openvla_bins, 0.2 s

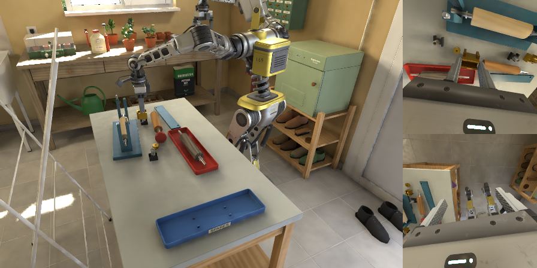R 12 -640 1679, 0 86 51, 76 -33 55, 110. L -272 -120 1224, 0 86 51, -27 -49 83, 37. Base. Camera 720, 0 -86 -51

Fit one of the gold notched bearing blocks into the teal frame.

128 128 128 128 128 128 255 114 110 99 128 128 128 0 128 128 128
